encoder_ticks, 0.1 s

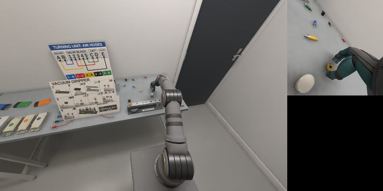R joints 13 58 0 58 21 30 -34, 684 -96 879, 0 0 -100, 100 10 0, 39, tips 13 14 104, 18 65 105, 3 65 105. Torso joints 545. Base. Camera 19 142 1518, 68 -15 -72, -21 -98 0
2198,2712,2054,2706,2291,2391,1663,39,13,14,104,18,65,105,3,65,105,545,0,0,2048

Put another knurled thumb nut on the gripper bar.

2199,2729,2059,2703,2293,2377,1657,28,13,20,104,18,60,105,3,60,105,545,0,0,2048
